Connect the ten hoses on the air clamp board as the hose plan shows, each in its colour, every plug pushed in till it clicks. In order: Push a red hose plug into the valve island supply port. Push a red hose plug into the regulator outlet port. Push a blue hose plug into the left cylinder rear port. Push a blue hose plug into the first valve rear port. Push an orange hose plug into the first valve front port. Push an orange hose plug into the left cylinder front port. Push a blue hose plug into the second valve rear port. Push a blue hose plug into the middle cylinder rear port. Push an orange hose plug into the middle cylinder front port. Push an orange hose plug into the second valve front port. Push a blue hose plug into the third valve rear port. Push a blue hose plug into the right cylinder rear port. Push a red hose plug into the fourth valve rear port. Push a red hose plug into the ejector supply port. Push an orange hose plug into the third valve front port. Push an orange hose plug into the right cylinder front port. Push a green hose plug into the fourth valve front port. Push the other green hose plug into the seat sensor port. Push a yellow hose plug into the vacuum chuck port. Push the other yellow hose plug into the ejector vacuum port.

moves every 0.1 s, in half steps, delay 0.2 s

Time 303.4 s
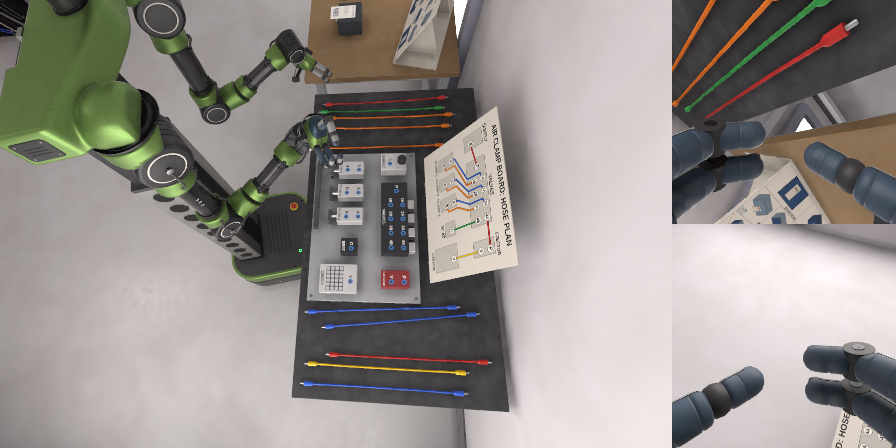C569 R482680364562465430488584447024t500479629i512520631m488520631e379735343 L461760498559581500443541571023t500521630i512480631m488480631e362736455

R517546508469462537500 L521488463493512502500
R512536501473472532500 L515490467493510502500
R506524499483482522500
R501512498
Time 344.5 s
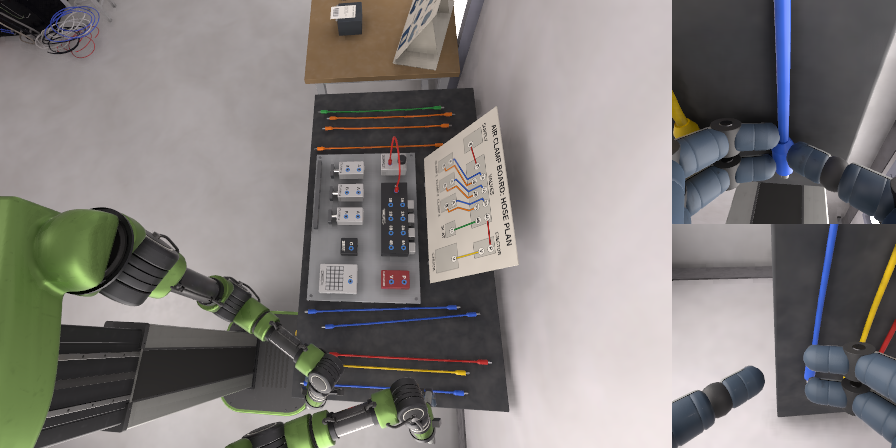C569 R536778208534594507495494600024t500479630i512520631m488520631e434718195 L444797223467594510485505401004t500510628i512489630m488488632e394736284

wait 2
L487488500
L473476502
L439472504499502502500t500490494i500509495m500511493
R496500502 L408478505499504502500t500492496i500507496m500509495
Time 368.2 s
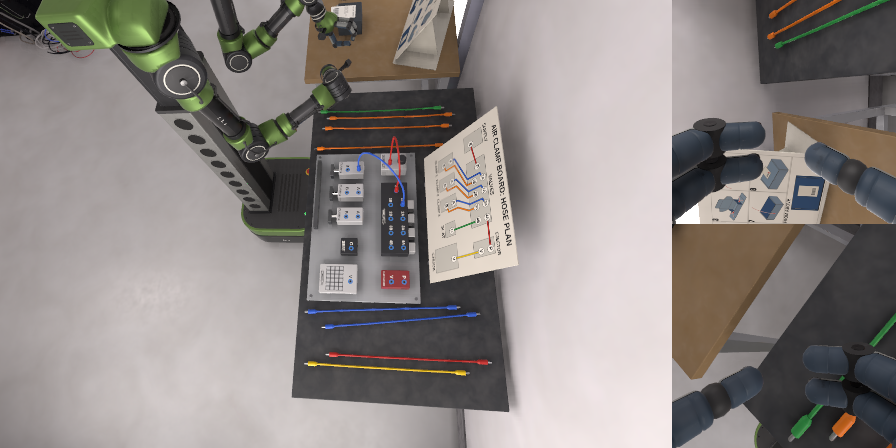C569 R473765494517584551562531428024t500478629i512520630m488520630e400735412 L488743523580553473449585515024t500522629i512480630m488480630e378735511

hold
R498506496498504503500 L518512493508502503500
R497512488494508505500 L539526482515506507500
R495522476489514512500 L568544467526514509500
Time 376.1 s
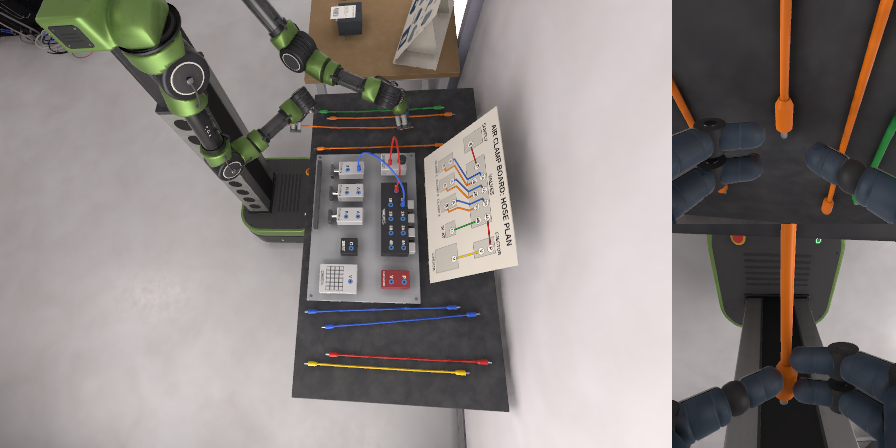C569 R422791467466594492509495401004t500491628i512512631m488512632e378735397 L538788460533594490516505599024t500522629i512480630m488480630e441719490

hold
hold
hold
R498500503
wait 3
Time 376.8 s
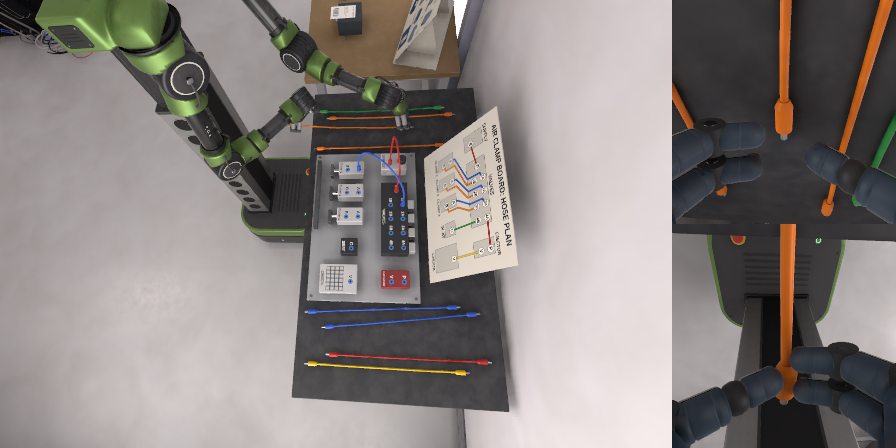C569 R422791468466594492509495401004t500491628i512512631m488512632e379735397 L537788460533594490516505599024t500522629i512480630m488480630e442719489

L497502500
L497510500498502499500
L497518498
L494526498
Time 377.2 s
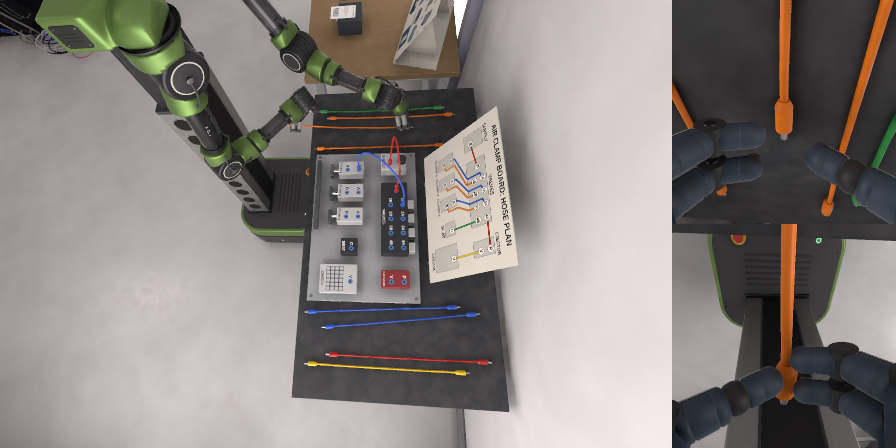C569 R422791468466594492509495401004t500491628i512512631m488512632e379735397 L538788460533594490516505599024t500522629i512480630m488480630e442719489

L495528496500502500500
L495530496
L496526499500502500500
L497522500
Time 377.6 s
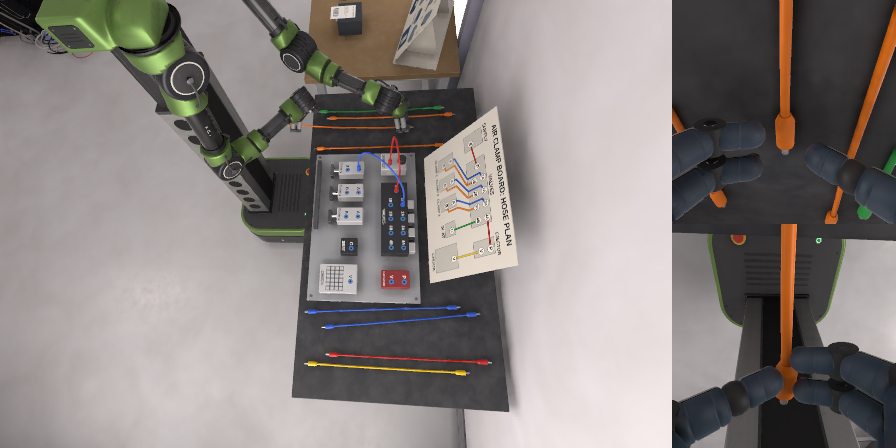C569 R422791468466594492509495401004t500491628i512512631m488512632e379735397 L537793460533594489518505598024t500522629i512480630m488480630e442718489

L497516500
L499512502
hold
hold
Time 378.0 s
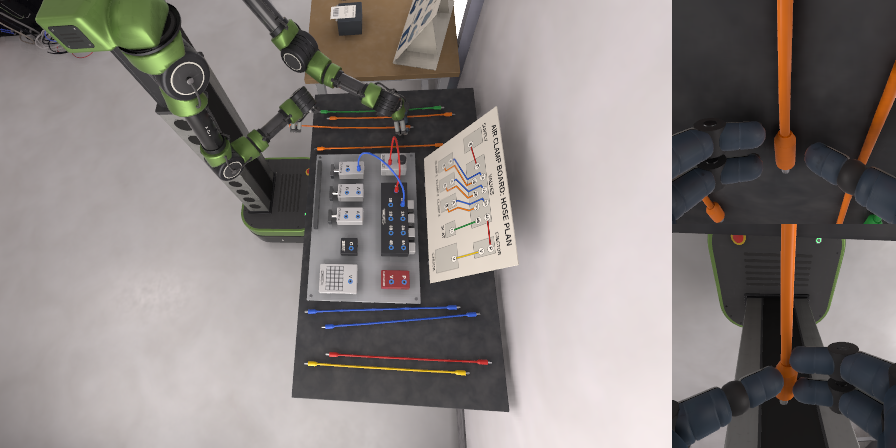C569 R422791468466594492509495401004t500491628i512512631m488512632e379735397 L537796460533594489518505598024t500522629i512480630m488480630e443717489

hold
Lt500496500i500504500m500504500
hold
Lt500495500i500504500m500505500
Lt500495500i500504500m500505500
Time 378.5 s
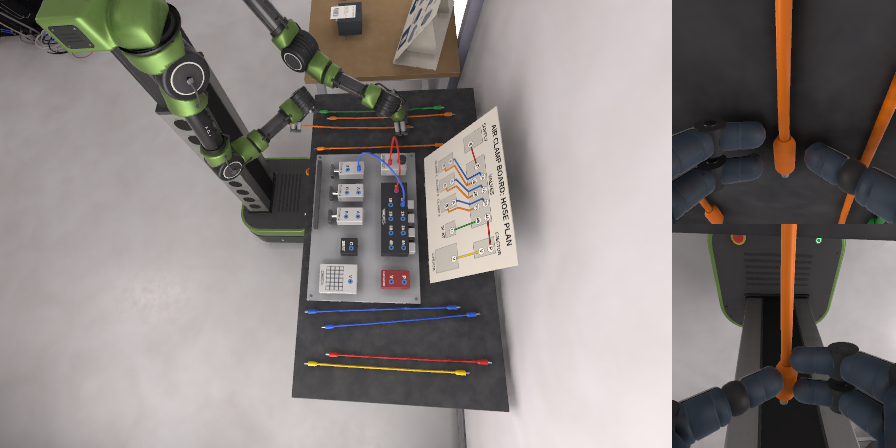C569 R422791468466594492509495401004t500491628i512512631m488512632e379735397 L537797460533594489518505598019t500519629i512483630m488483630e443717488

Lt500495500i500504500m500504500
Lt500495500i500504500m500505500
Lt500495500i500504500m500505500
Lt500500501i500504500m500502500
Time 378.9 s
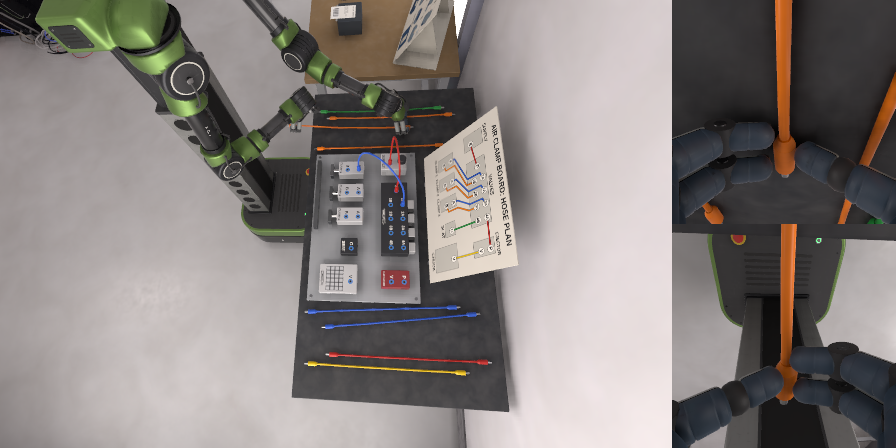C569 R422791468466594492509495401004t500491628i512512631m488512632e379735397 L537797460533594489518505598009t500514629i512487630m488487630e443717488

Lt500495497i500503498m500504498
Lt500490493i500507496m500508495
Lt500486490i500510494m500511494
Lt500487492
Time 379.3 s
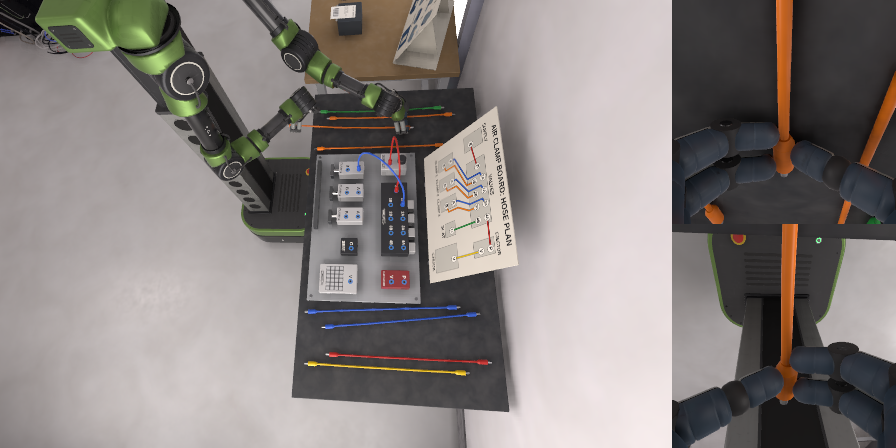C569 R422791468466594492509495401004t500491628i512512631m488512632e379735397 L537797460533594489518505598005t500511629i512488630m488488631e443717488

Lt500489493
hold
Lt500491494i500509495m500510494
Lt500493496i500507496m500508495
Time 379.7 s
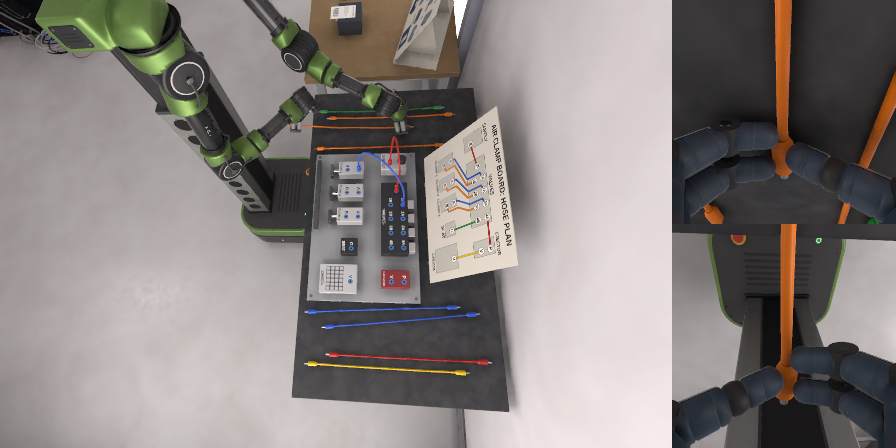C569 R422791468466594492509495401004t500491628i512512631m488512632e379735397 L537797460533594489518505598004t500510627i512488630m488488631e443717488

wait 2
R499494494500498497500 L498490503494498501500
R500488487498496493500 L500482507492492501500
R499486474496494489500 L500474513485486503500
R501490463495490484500 L501470518478478506500
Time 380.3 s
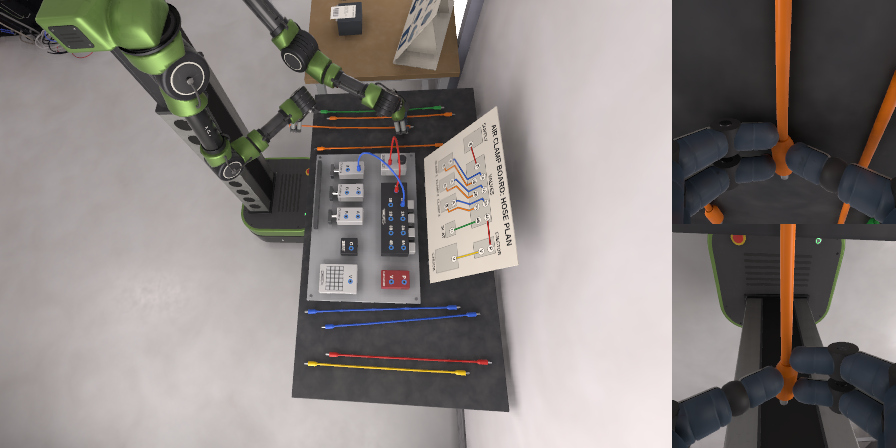C569 R423791467467594492510495401004t500491628i512512631m488512632e378735396 L537796460532594488517507598004t500510627i512488630m488488631e443718489

R501494446495486476500 L499466524467470510500
R504498432495484471500 L498464529460464512500
R505498424493480467500 L495462534452460514500
R509496419491478463500t500508496i500492496 L492462534449458514500
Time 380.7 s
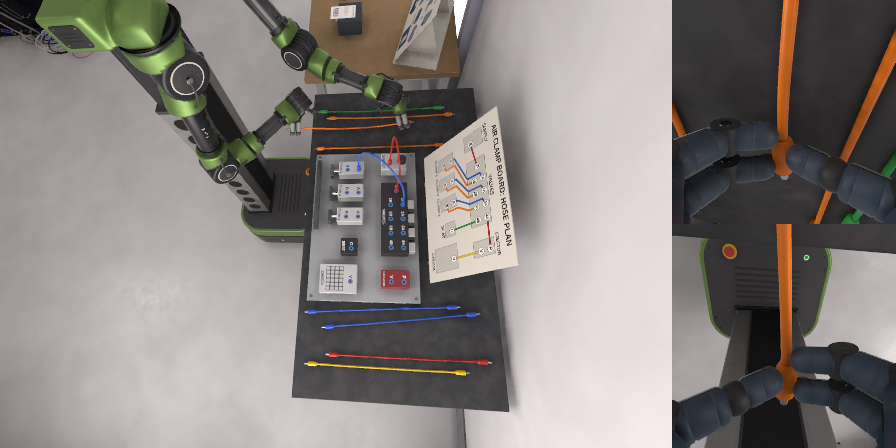C569 R424790458481597488516491402004t500491628i512512631m488512632e373734392 L537790464531592476499525597004t500510627i512488630m488488631e442720494

R512492416489476462500t500507496i500493496 L487460533446458512500
R514490415490476460500t500508495 L485462533446458512500
R516486417490476460500i500492496 L479460534444460510500
R518482418490474460500t500509494i500491495m500489493 L475460536444460508500
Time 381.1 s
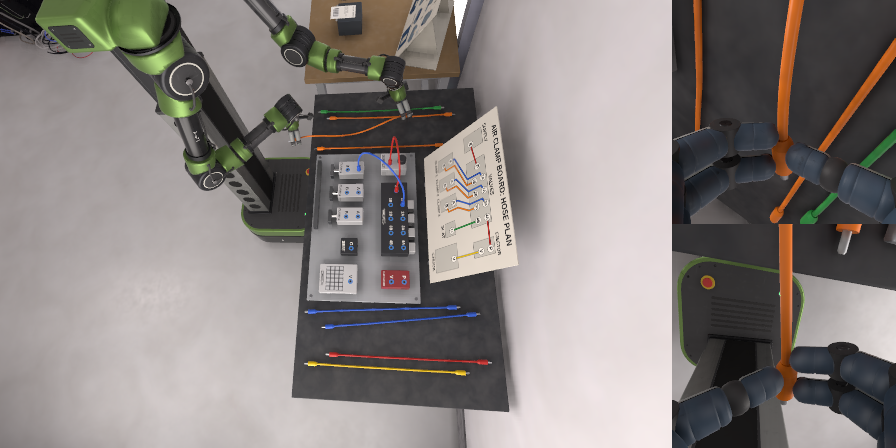C569 R426789446500598482525483405004t500491628i512512631m488512632e363730385 L536785468532586460478548585004t500510627i512488630m488488631e439723501

R518478421488472460500t500510494m500488493 L469458537442460506500t500492496i500508496m500509495
R518474423488472460500t500511493i500490494 L464458538442460503500
R520470427488472460500 L457460540443458502500t500490494i500509495m500510494
R522468431488474460500 L447464543444458500500i500510495m500511494
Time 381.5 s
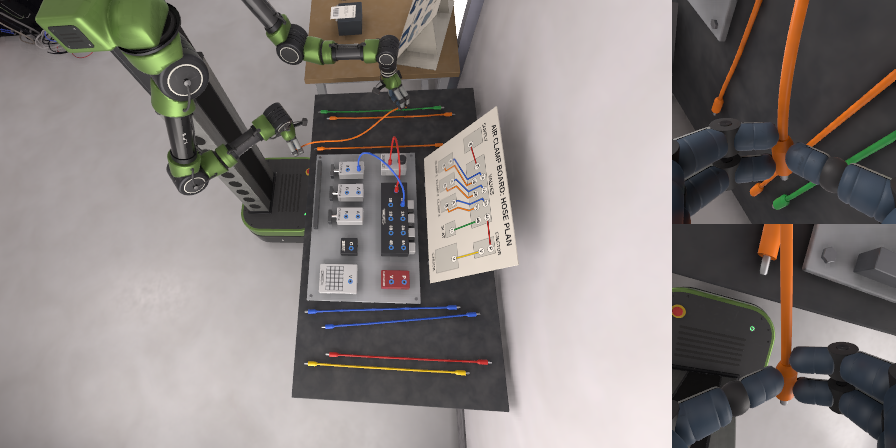C569 R430786433524595479533472410004t500491627i512512631m488512632e351724380 L532778473540572443460569560004t500510627i512488631m488488631e431728509

R523466437488474460500 L439466544447456500500t500489493i500510494m500511493
R522466441486474462500 L430470545448454498500
R523466450488476463500 L422474543450450500500
R524468455490478464500t500509494i500491495m500489493 L413480544453448499500
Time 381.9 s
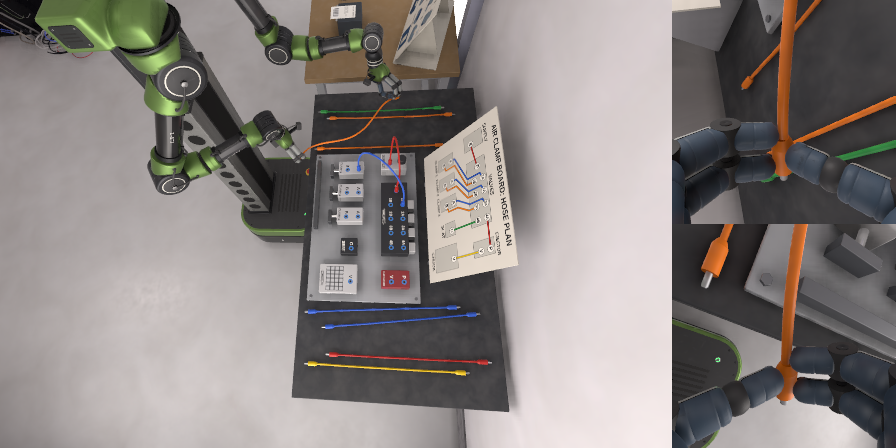C569 R435780422549585479539457419004t500491627i512512631m488512632e339718379 L522772480557552437449583521004t500509627i512488631m488488631e416733515

R526472459491482466500t500507496i500493496m500490494 L405484546457444500500t500491495i500509495m500511494
R526476462491486466500 L399488546462442501500t500489493i500510494m500512493
R528480466493490467500 L395492545464442500500
R529484469494494468500 L395496545470444500500
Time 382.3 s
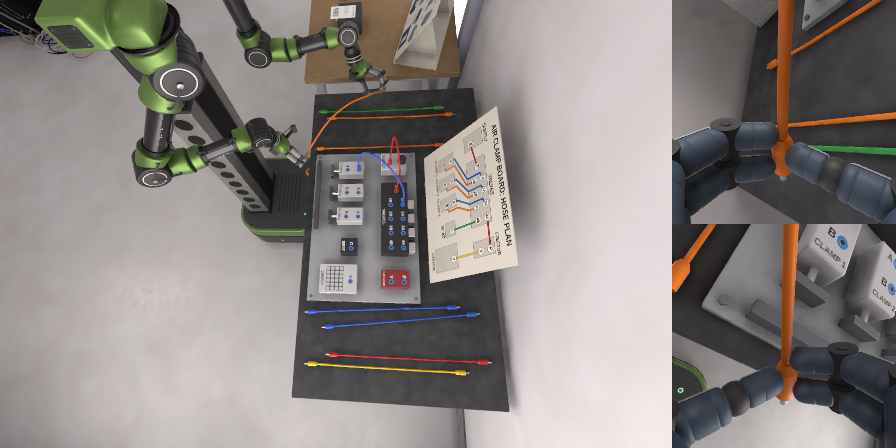C569 R439776416564574481538447424004t500491627i512512631m488512632e330712385 L510769487573540444447584490004t500509627i512488631m488488631e392736516

R528488473496498472500 L403498542477450500500
R523492480499500479500 L418498535482458501500
R515496487 L445498523489472502500t500491495i500509495m500510494
R509498492500500493500 Lt500493496i500507496m500509495
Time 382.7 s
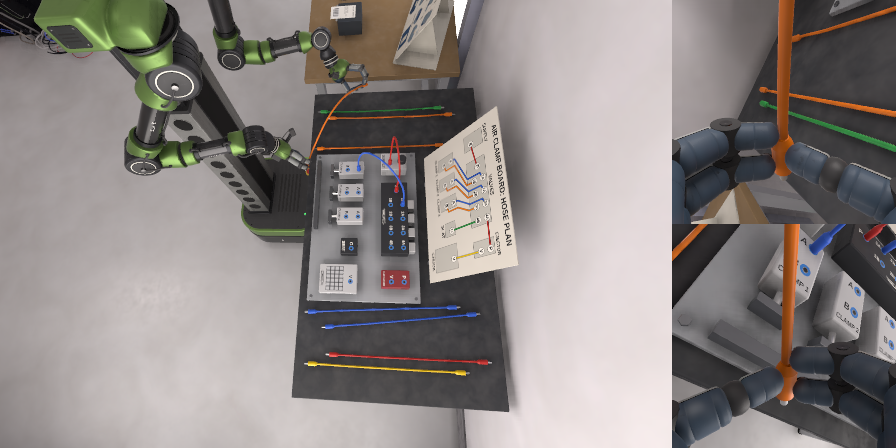C569 R444773411576562481531440426004t500491627i512512631m488512632e324710393 L493769494587533464454580461004t500509627i512488631m488488631e369733513

hold
hold
R502498501
hold
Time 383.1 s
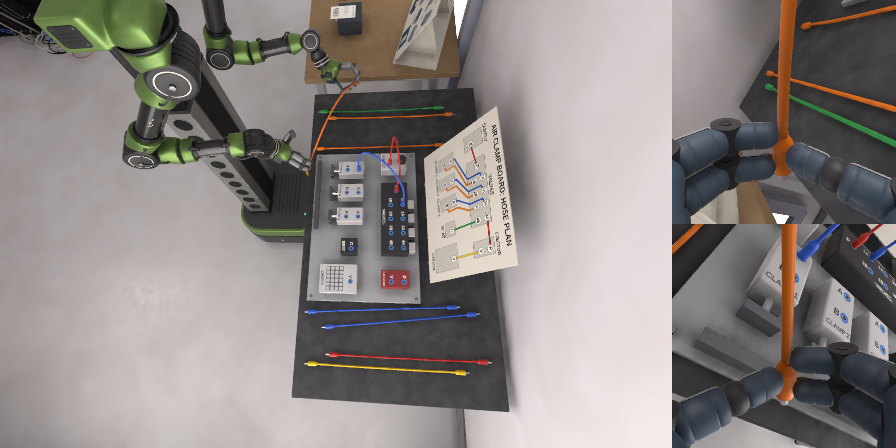C569 R445773410577561481529439426004t500491627i512512631m488512632e323710397 L491769496589533467455579458004t500510627i512488631m488488631e364731513

hold
hold
R500500500
hold
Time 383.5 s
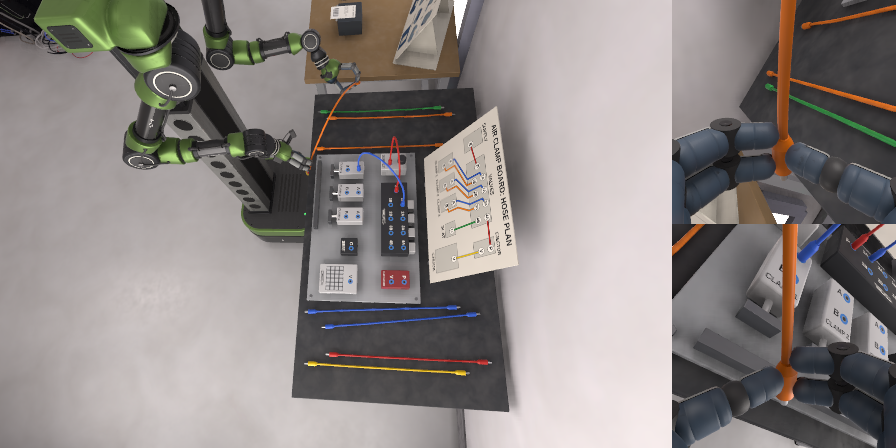C569 R445773410577561481529439426004t500491627i512512631m488512632e324710396 L491769495589533467455579458004t500510627i512488631m488488631e364731513

L502502501
hold
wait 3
B500494500
B500485500
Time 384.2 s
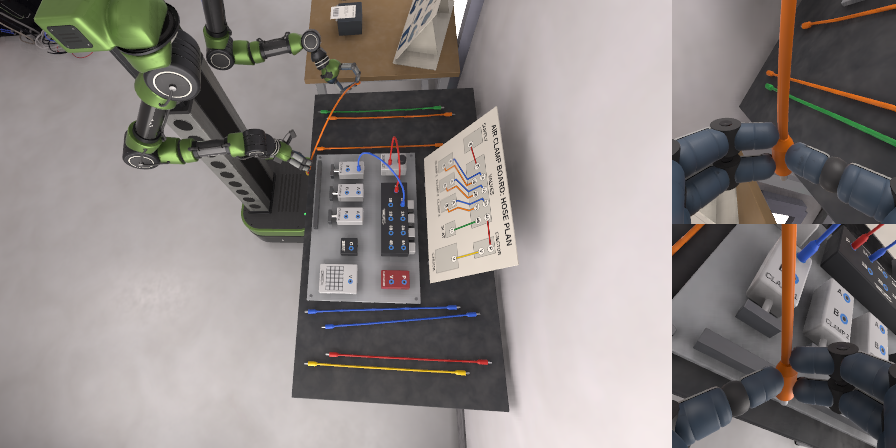C569 R445773410577561481529439426004t500491627i512512631m488512632e324710397 L491769496589533467455579458004t500510627i512488631m488488631e364731513

B500473500
B501463500
L500498490 B501452500
R500502493500500500500 B501444501
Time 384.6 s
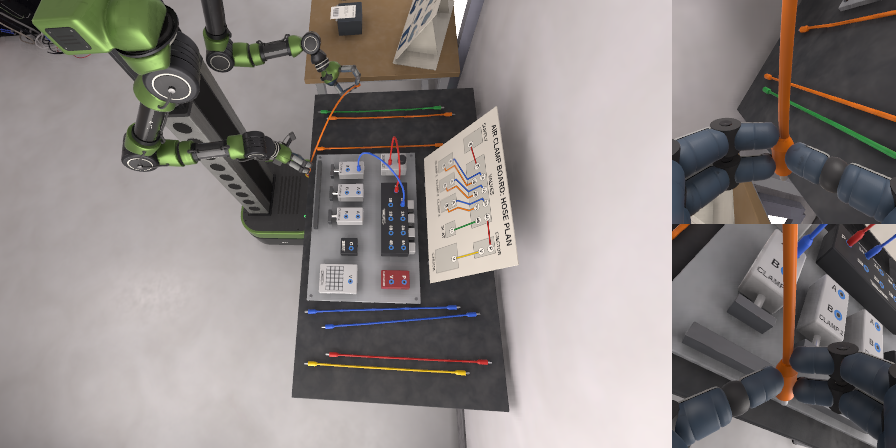C569 R444773402577561481529439426004t500491627i512512631m488512632e323710388 L491769487589533467455579458004t500510627i512488631m488488631e364731503

B501438501
B501435500
B501433500
B501432500
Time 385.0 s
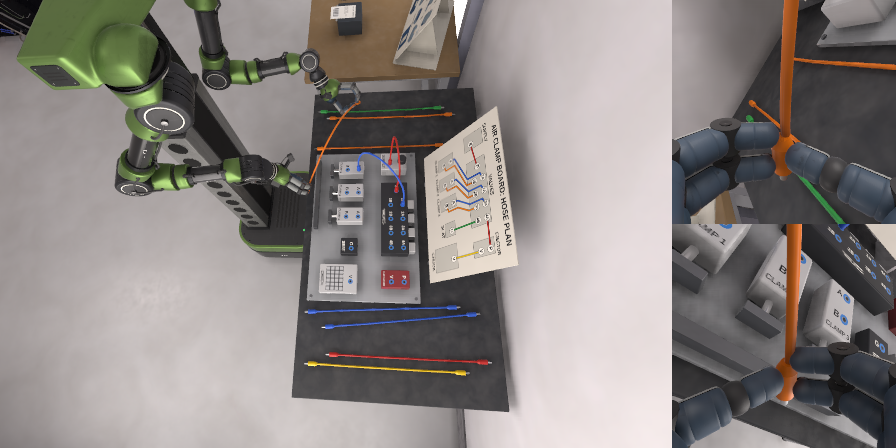C569 R444773380577561481530439426004t500491627i512512631m488512632e323710362 L490769465589533467455579458004t500510627i512488631m488488631e363731479

B501433501
B501437500
B501443500
B501451500
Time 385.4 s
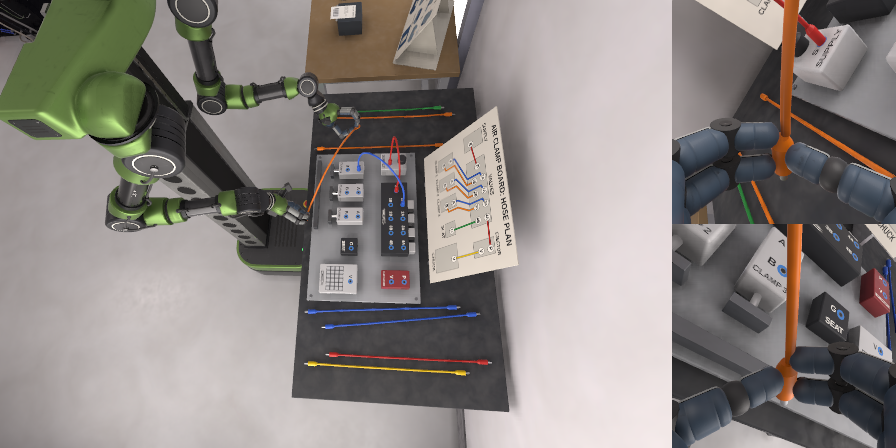C569 R443773349577561481530439426004t500491627i512512631m488512632e322710334 L489769434589533467455579458004t500510627i512488631m488488631e362731452

B500459501
B500469501
B500480500
hold
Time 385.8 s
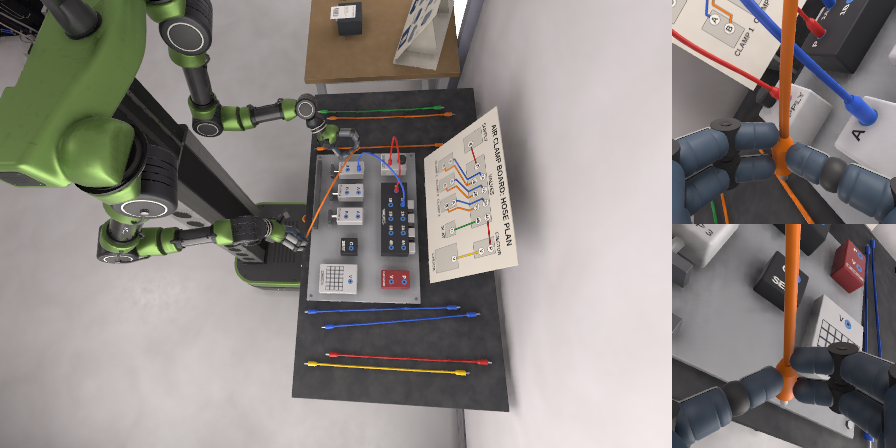C569 R442773333577561481530439426004t500491627i512512631m488512632e321710316 L488769418589533468455579458004t500510627i512488631m488488631e361731434

hold
hold
hold
hold
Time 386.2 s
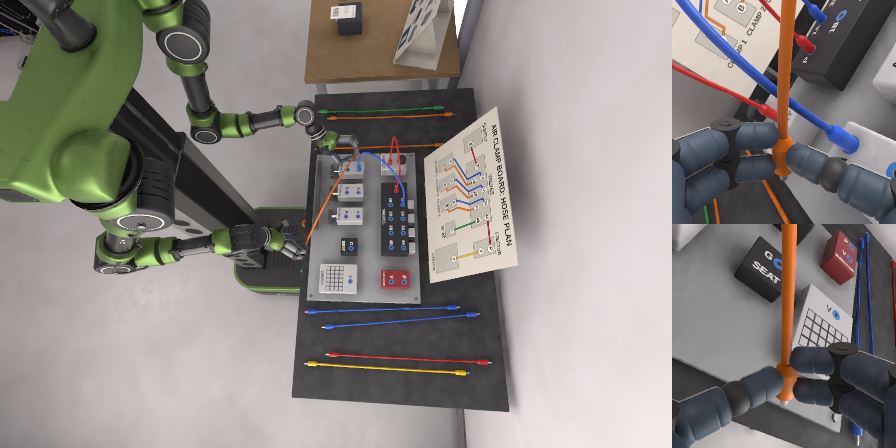C569 R442773330577560481530439427004t500491627i512512631m488512632e321710314 L488769415589533467455579458004t500510627i512488631m488488631e361731432

R498500496
hold
hold
hold
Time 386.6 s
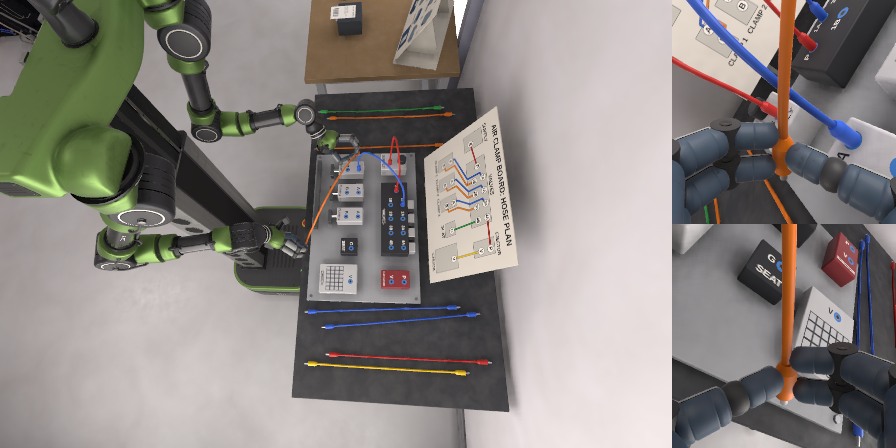C569 R442773330577561481530439426004t500491627i512512631m488512632e321710315 L488769415589533467455579458004t500510627i512488631m488488631e361731432

hold
R510492503504500498500 L496502502492492501500
R525484504509498494500 L493504502484484505500
R549478512517496488500 L487504500471474505500
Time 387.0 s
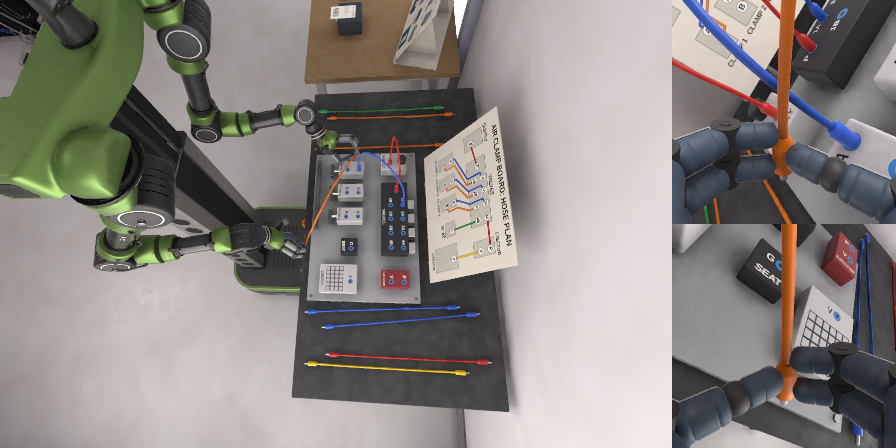C569 R442773330577561481530439426004t500491627i512512631m488512632e321710315 L488769415589533468456579457004t500510627i512488631m488488631e361731432

R573478520523492483500 L484504498462468506500
R600486531531488479500 L481500495452462506500
R625492540535482477500 L482496491448460506500
R642500548537476475500t500508496i500492496 L481494485448464506500
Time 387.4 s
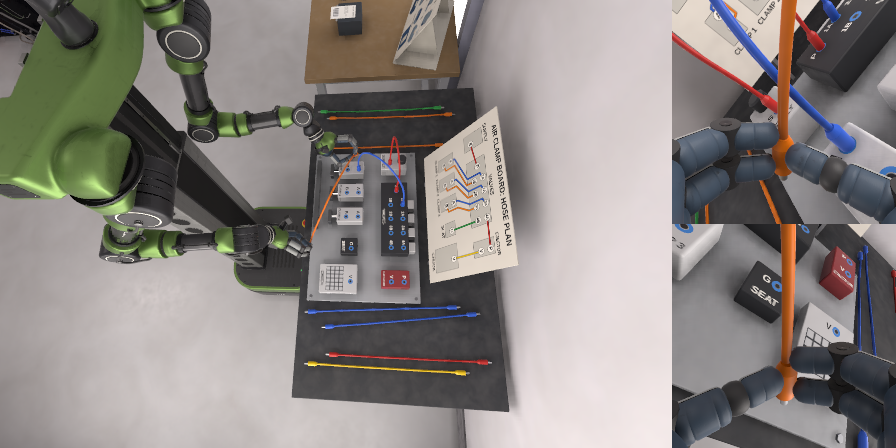C569 R452770333582556490528446421004t500491627i512512631m488512632e326715325 L486769415592530477462568437004t500510627i512488631m488488631e356729432

R651502553538474476500t500509494i500491495m500489493 L483492482449468504500
R652504558537472478500t500510494m500488493 L485490481453472502500t500492496i500508496
R651502563537470481500t500511493i500490494 L485490481456476502500t500493496i500507496
R648500570535470484500 L485492483462478501500
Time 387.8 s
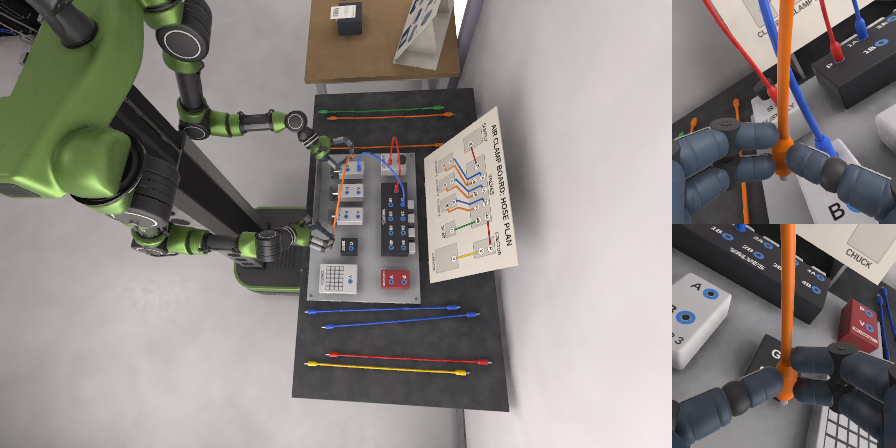C569 R475770342589545511532459415004t500491627i512512631m488512632e346727329 L484768413595528486474546415004t500509627i512488631m488488632e351727434

R643496579534470488500 L485494483464482500500
R639492588532470491500 L485498486467482500500
R630490594530470493500 L487500487470486500500
R611490592528474496500 L487506490474488501500
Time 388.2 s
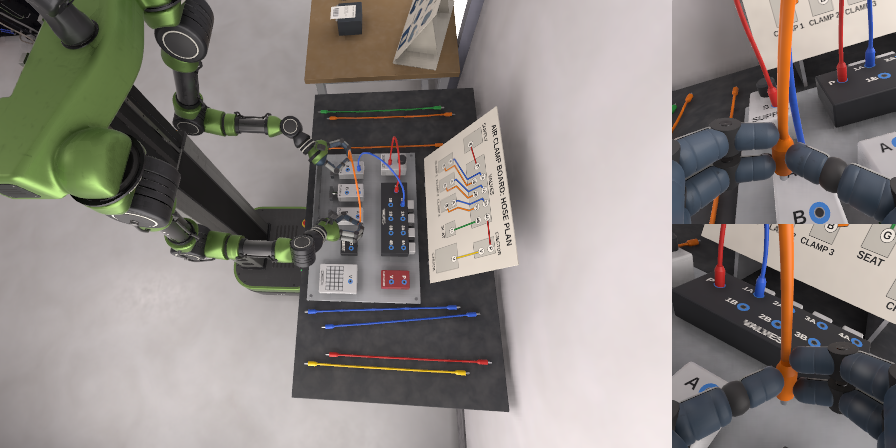C569 R495770352589535530541470414004t500491627i512512631m488512632e371735326 L482767411596527491483529406004t500510627i512488631m488488632e347725439

R590494586524478498500 L488510493480490500500
R563502569517482501500 L490518497486492499500
R540508550512488501500 L491520498490494500500
R520508530 L494516501
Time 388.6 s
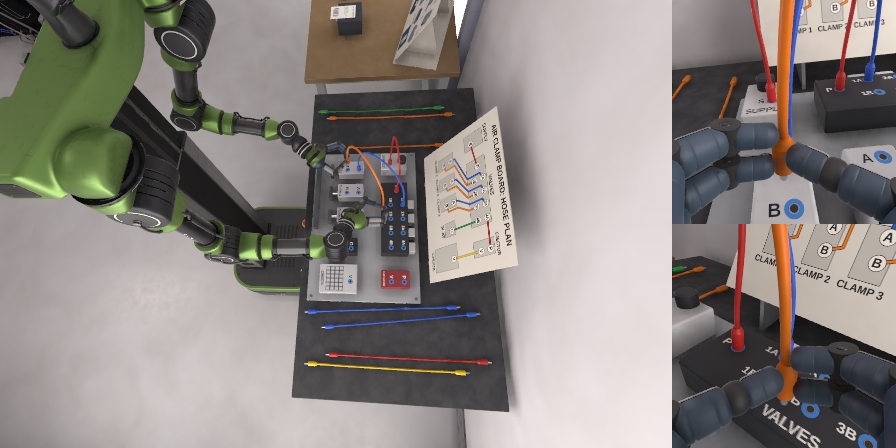C569 R514768368584526548553483417004t500491627i512512631m488512632e392736325 L480769409596526495491515402004t500510627i512488631m488488632e346725442

Rt500507496i500493496m500490494
L497502500498500499500
R499500502 L497500500
hold
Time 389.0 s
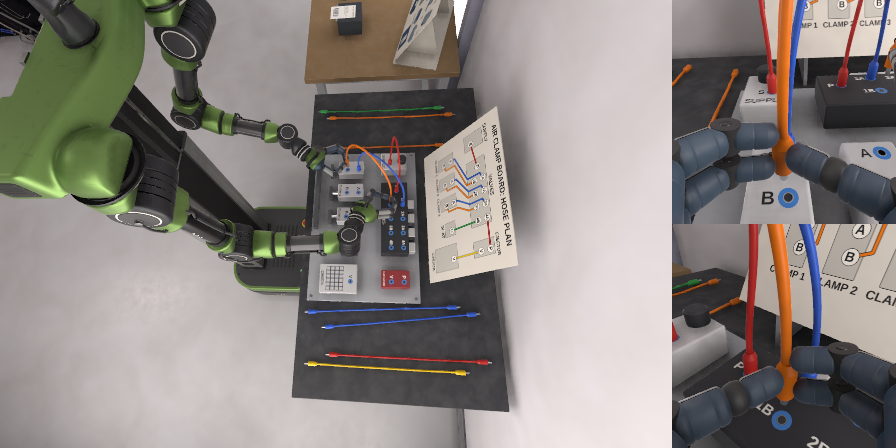C569 R517769372582525551556485418004t500491627i512512631m488512632e397735325 L479771409597526495492512401004t500510627i512488631m488488632e347725442

hold
hold
R498502499 L498502499
R498508499 L497508498
R497514498 L497514498501500498500
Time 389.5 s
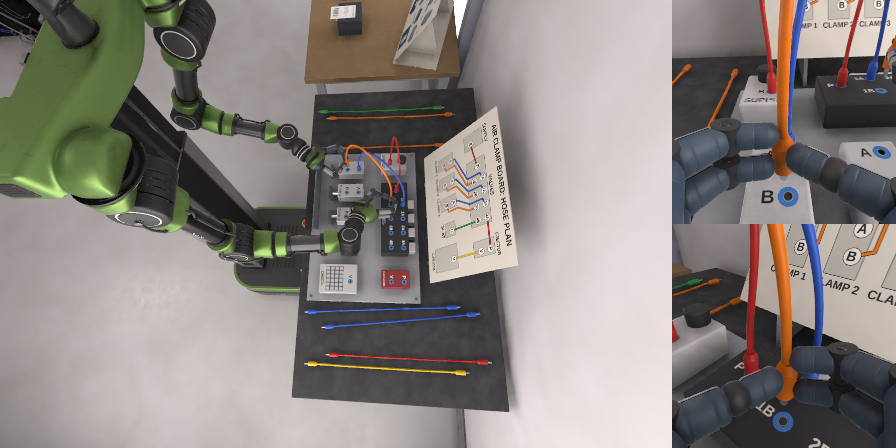C569 R517770372582526551556485418004t500491627i512512631m488512632e397735325 L479771409597525495492512401004t500510627i512488631m488488632e347725442

R497518498500498500500 L495518496
R497518498 L497518498501500498500
R498516499 L497516498
R498516499 L497514498
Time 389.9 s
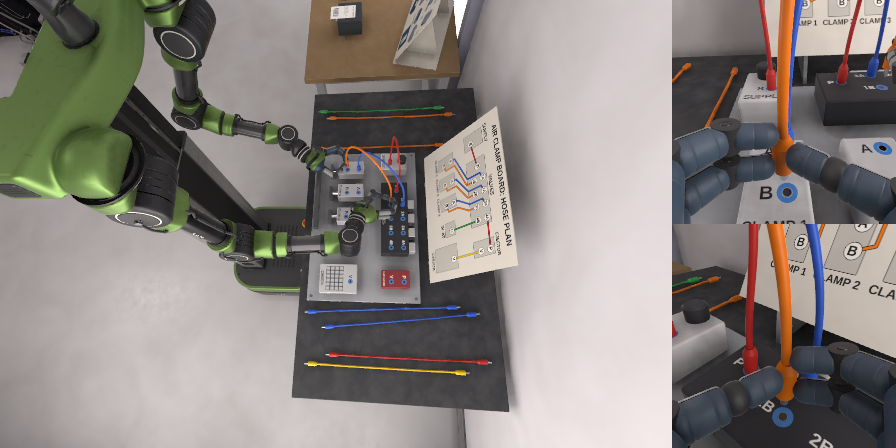C569 R517772371582525552556485419004t500491627i512512631m488512632e397735325 L479774409597525495492512401004t500510627i512488631m488488632e347725442

R498514499 L497514498
R497514500 L498512499
R497512500 L500512500
R497512500 L500512500
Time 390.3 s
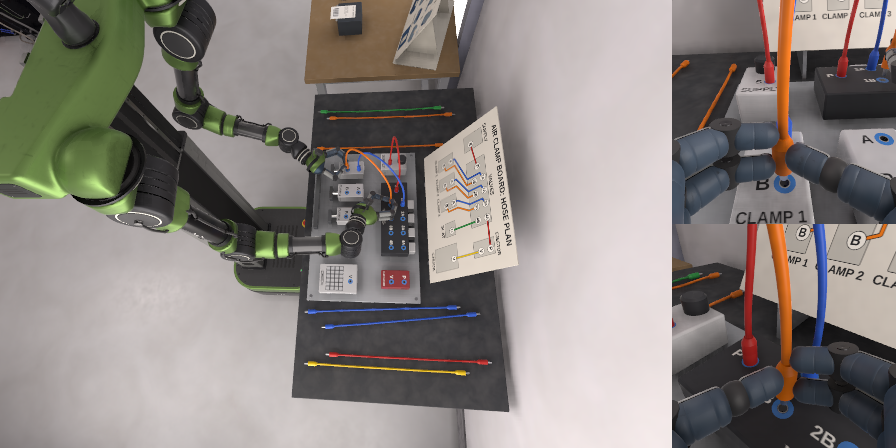C569 R517775371581526552557485419004t500491627i512512631m488512632e398735325 L479776409597525495492513401004t500510627i512488631m488488632e348726443

R497512500 L497512500
R498512499 L497512500
R498512499 L497514500
R498514499t500508495i500492495m500489494 L497516500t500492495i500508495
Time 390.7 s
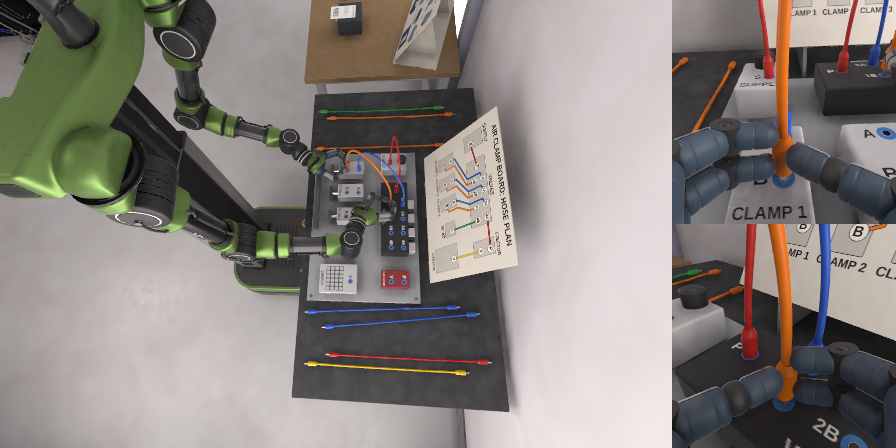C569 R517777371582525552556485419004t500491627i512512631m488512632e399735325 L479778409597524495492513401004t500510627i512488631m488488632e349726443

R500516500t500510494i500491495m500488493 L499518502t500490495i500509495m500510494
R500518500t500511493i500490494 L499518502t500489494i500510494m500512493
R500520500 L499520502
R500522500 L499522502
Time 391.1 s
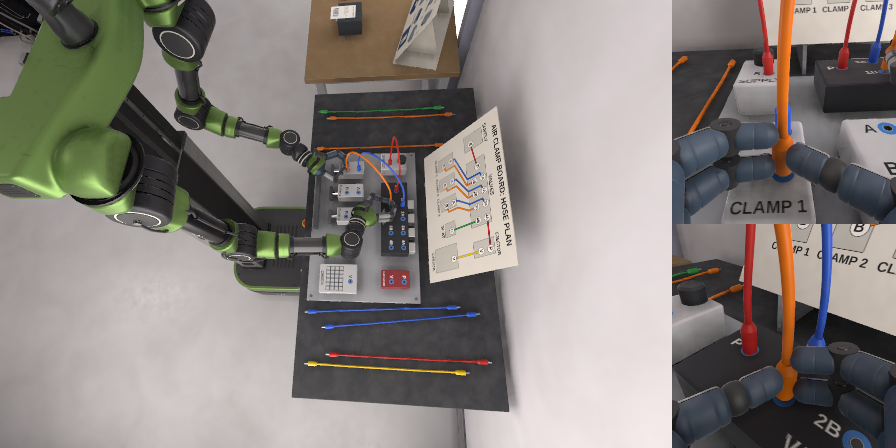C569 R517778371582525552556485419004t500491627i512512631m488512632e400735325 L479779409597524495492513401004t500509627i512488631m488488631e350726442

R500524500 L500522500
L500518500
hold
R498516499 L499518502
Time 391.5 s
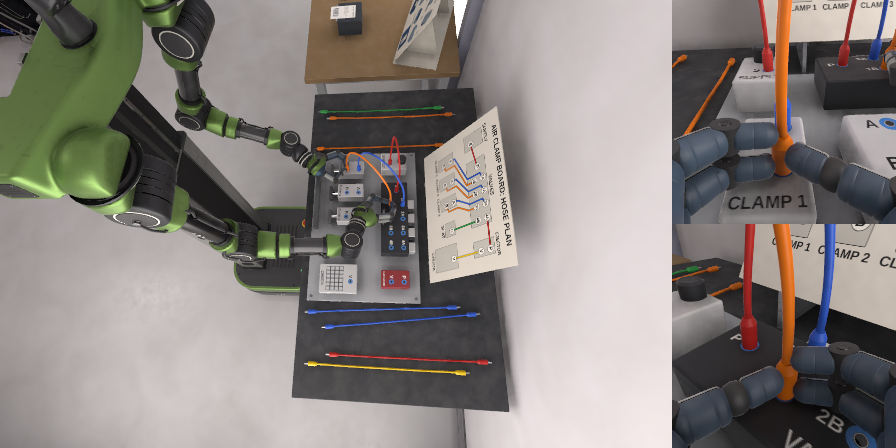C569 R517779372582525552556485419004t500491627i512512631m488512632e400735325 L479780409597524495492513401004t500509627i512488631m488488632e351727442

hold
hold
R498506499 L497506500
R498496499 L497496500
R498494499 L498492499
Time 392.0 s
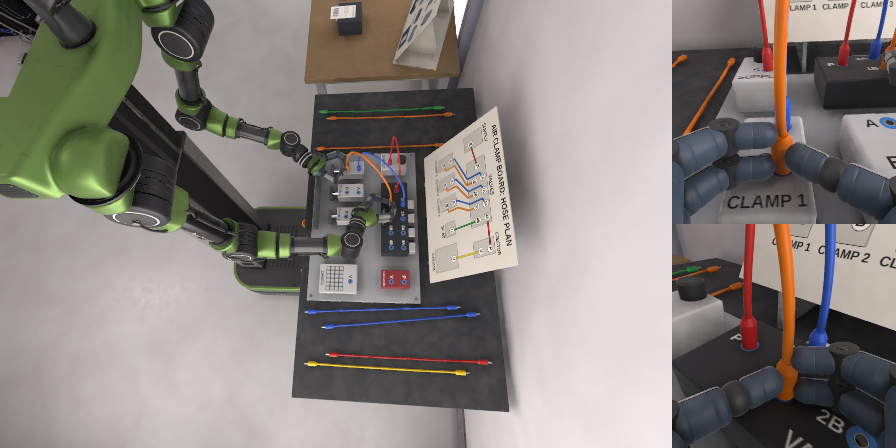C569 R517779372582525552556485419004t500491627i512512631m488512632e400735325 L479780409597524495492513401004t500509627i512487631m488488632e351727442

hold
hold
hold
hold
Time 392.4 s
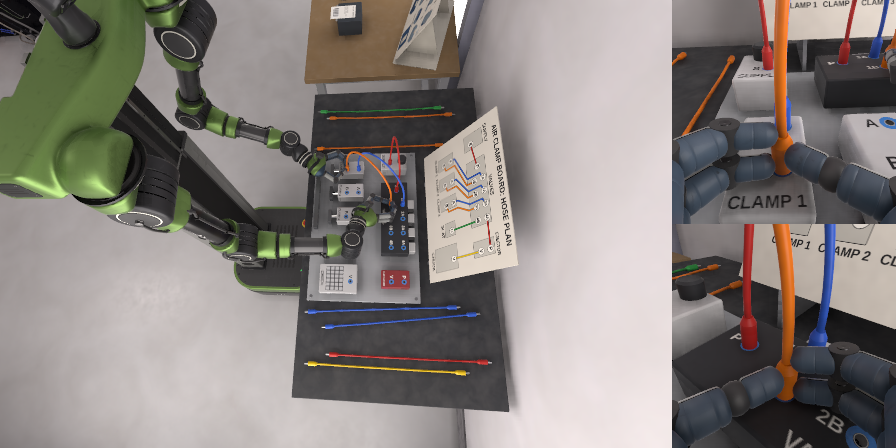C569 R517779372581526552557485419004t500491627i512512631m488512632e399735325 L479780408597525495492512401004t500509627i512488631m488488632e350726443

R498500499 L498504499
R498502499 L497514500
R498504499 L497516500
hold
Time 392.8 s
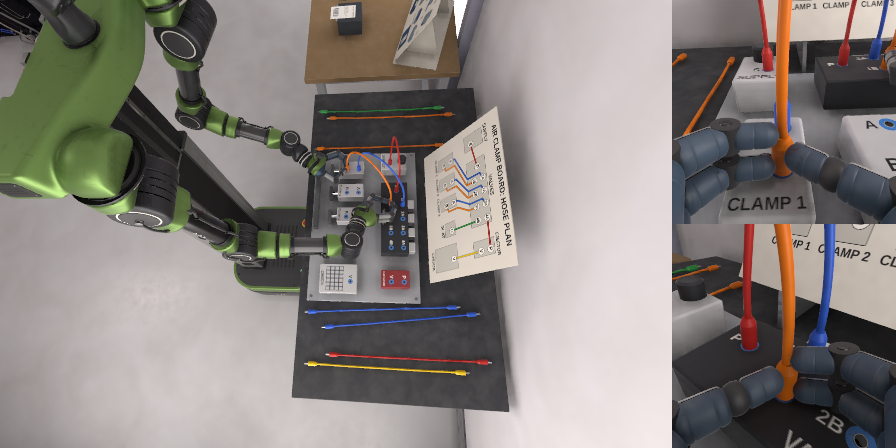C569 R517779372581526552556485419004t500491627i512512631m488512632e399735325 L479780408597524495492513401004t500509627i512488631m488488632e350726443

L497510500
R498504499500500500500 L497504500m500512493
Rt500505496i500494496m500492494 Lt500495496i500507495m500508495
Rt500496500i500502498m500501497 Lt500504500i500499498m500499497
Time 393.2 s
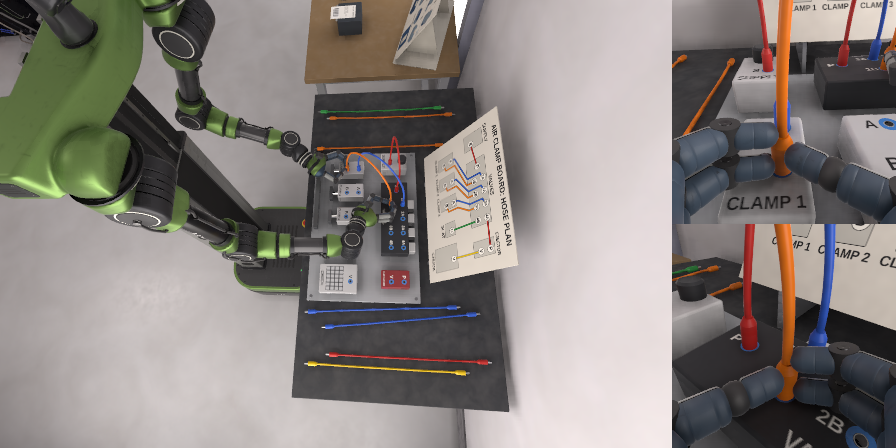C569 R517779372582525552556485419004t500491627i512512631m488512632e400735325 L479780408597524495492513401004t500509627i512488631m488488632e350726443

Rt500489502i500507500m500507498 Lt500511502i500493499m500493499
Rt500488503i500508500m500508499 Lt500512503i500492500m500492500
Rt500490503i500506501m500507501 Li500493501m500493501
Rt500496501m500503501 Li500497500m500497500
